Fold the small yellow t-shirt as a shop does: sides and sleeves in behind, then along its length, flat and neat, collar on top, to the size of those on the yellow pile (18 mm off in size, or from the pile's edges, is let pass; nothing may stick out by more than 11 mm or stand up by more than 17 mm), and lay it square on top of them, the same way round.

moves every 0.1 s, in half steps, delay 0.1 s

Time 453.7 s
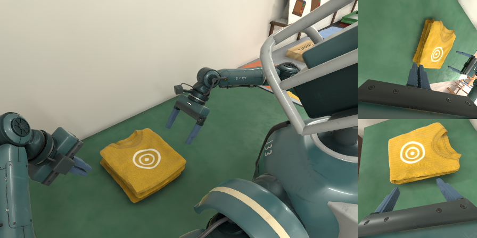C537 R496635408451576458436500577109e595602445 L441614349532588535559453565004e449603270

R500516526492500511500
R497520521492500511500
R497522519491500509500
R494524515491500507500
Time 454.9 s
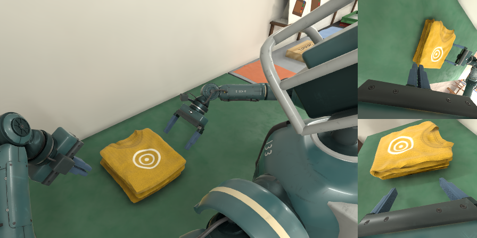C537 R493649415440562450436500577110e601617442 L441614349532588535559453565004e449603270

R498512500498500502500
R498508500
hold
R500502500
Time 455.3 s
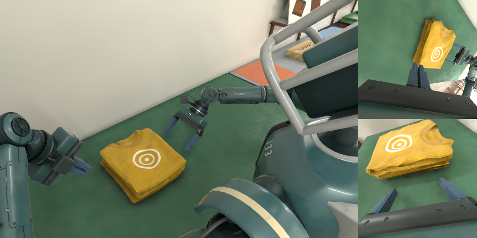C537 R493651415440561449436500577110e601618442 L441614349532588535559453565004e449603270

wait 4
R500500498
R498500498
R498500498
R495500497
R495500497
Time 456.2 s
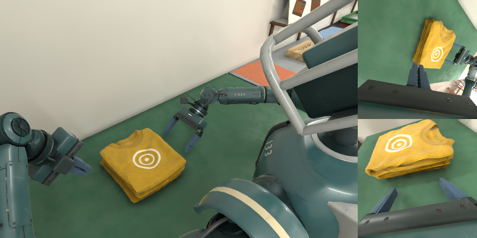C537 R492651414440561449436500577110e600618442 L441614349532588535559453565004e449603270

R495500495
R493502495
R493502493
R491500493
